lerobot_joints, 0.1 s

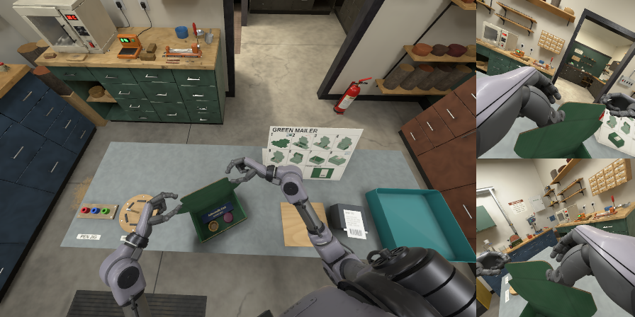R joints -12 11 131 61 -54 20, 429 -109 263, 11 90 -42, 97 0 24, 24, tips 15 27 124, 22 66 125, 5 66 125, -11 40 66, -27 38 59. L joints -12 12 131 61 -55 21, 428 112 264, 10 -90 -43, -97 0 -22, 23, tips 15 -28 124, 22 -66 125, 5 -66 125, -11 -40 66, -27 -37 59. Torso joints 604. Base. Camera 217 -29 838, 41 -21 -89, -46 -89 0
{"right_j1.pos": -12.2, "right_j2.pos": 10.8, "right_j3.pos": 131.1, "right_j4.pos": 61.4, "right_j5.pos": -54.5, "right_j6.pos": 20.1, "right_grip.pos": 25, "right_thumb_x.pos": 15.3, "right_thumb_y.pos": 26.6, "right_thumb_z.pos": 124.0, "right_index_x.pos": 22.1, "right_index_y.pos": 65.6, "right_index_z.pos": 125.2, "right_middle_x.pos": 5.0, "right_middle_y.pos": 66.2, "right_middle_z.pos": 125.0, "right_ring_x.pos": -11.3, "right_ring_y.pos": 39.9, "right_ring_z.pos": 65.6, "right_little_x.pos": -27.1, "right_little_y.pos": 37.8, "right_little_z.pos": 59.5, "left_j1.pos": -12.1, "left_j2.pos": 11.7, "left_j3.pos": 131.4, "left_j4.pos": 61.3, "left_j5.pos": -54.9, "left_j6.pos": 21.4, "left_grip.pos": 24, "left_thumb_x.pos": 14.8, "left_thumb_y.pos": -27.6, "left_thumb_z.pos": 124.3, "left_index_x.pos": 22.2, "left_index_y.pos": -65.9, "left_index_z.pos": 125.3, "left_middle_x.pos": 5.0, "left_middle_y.pos": -65.7, "left_middle_z.pos": 125.4, "left_ring_x.pos": -11.3, "left_ring_y.pos": -40.0, "left_ring_z.pos": 66.3, "left_little_x.pos": -27.0, "left_little_y.pos": -37.5, "left_little_z.pos": 59.0, "t1.pos": 604.2, "forward.pos": 0.0, "left.pos": 0.0, "turn_left.pos": 0.0}

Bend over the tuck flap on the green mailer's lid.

{"right_j1.pos": -11.5, "right_j2.pos": 3.0, "right_j3.pos": 129.6, "right_j4.pos": 57.4, "right_j5.pos": -58.7, "right_j6.pos": 16.2, "right_grip.pos": 19, "right_thumb_x.pos": 15.3, "right_thumb_y.pos": 29.6, "right_thumb_z.pos": 124.0, "right_index_x.pos": 22.1, "right_index_y.pos": 61.7, "right_index_z.pos": 125.2, "right_middle_x.pos": 5.0, "right_middle_y.pos": 62.2, "right_middle_z.pos": 125.0, "right_ring_x.pos": -11.6, "right_ring_y.pos": 40.6, "right_ring_z.pos": 65.2, "right_little_x.pos": -26.9, "right_little_y.pos": 37.7, "right_little_z.pos": 59.8, "left_j1.pos": -11.6, "left_j2.pos": 4.1, "left_j3.pos": 129.8, "left_j4.pos": 57.9, "left_j5.pos": -58.5, "left_j6.pos": 16.8, "left_grip.pos": 16, "left_thumb_x.pos": 15.3, "left_thumb_y.pos": -31.9, "left_thumb_z.pos": 123.3, "left_index_x.pos": 22.2, "left_index_y.pos": -64.2, "left_index_z.pos": 124.8, "left_middle_x.pos": 5.0, "left_middle_y.pos": -63.0, "left_middle_z.pos": 124.4, "left_ring_x.pos": -11.3, "left_ring_y.pos": -40.0, "left_ring_z.pos": 65.3, "left_little_x.pos": -27.0, "left_little_y.pos": -37.6, "left_little_z.pos": 58.4, "t1.pos": 604.3, "forward.pos": 0.1, "left.pos": -0.1, "turn_left.pos": 0.0}
